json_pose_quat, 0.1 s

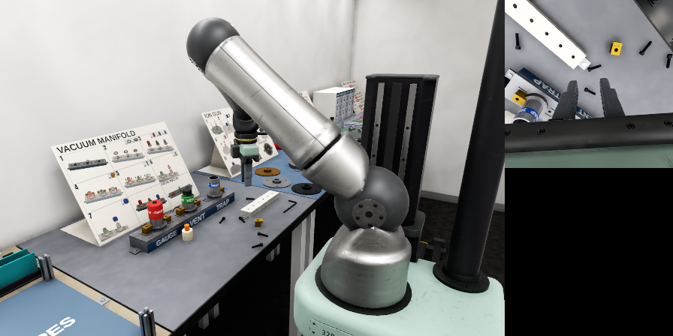R -237 -425 132, 0 -1 -100, 67 74 -1, 28. Base. Camera 582 109 494, -81 -50 -31, -53 85 -1
{"arm": {"position": [-0.237, -0.425, 0.132], "rotation": [0.002, 0.360, 0.933, -0.006], "gripper": 0.028}, "base": [0.000, 0.000, 0.000]}

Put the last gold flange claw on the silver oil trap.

{"arm": {"position": [-0.219, -0.385, 0.126], "rotation": [0.001, 0.448, 0.894, -0.001]}}
